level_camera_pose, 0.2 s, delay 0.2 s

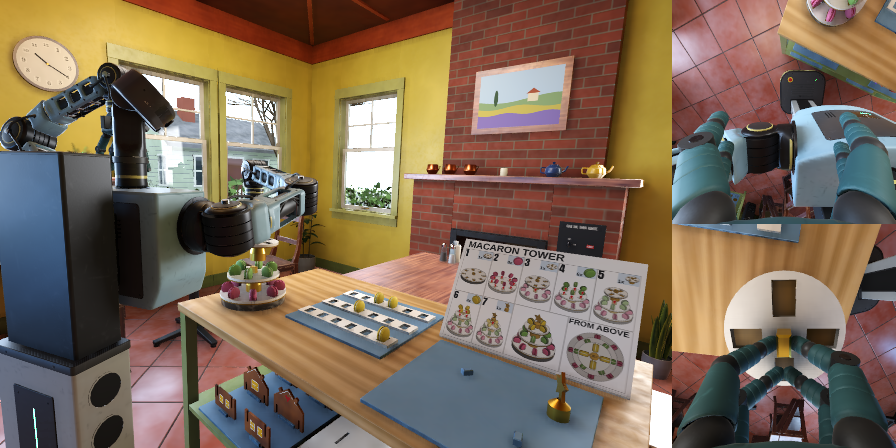R -270 218 1182, 0 100 -1, -56 -1 -83, 9, tips 19 -12 131, 19 13 131, -19 6 128, -19 -7 128. L -567 -2 950, 0 100 0, 94 0 -35, 112, tips 19 66 131, 19 -66 131, -19 -66 131, -19 66 131. Base. Camera 451, 0 14 99, 100 -3 0
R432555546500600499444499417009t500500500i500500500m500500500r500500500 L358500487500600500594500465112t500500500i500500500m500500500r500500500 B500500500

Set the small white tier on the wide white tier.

R427559551501600500446500416000t500508497i500487494m500495498r500505498
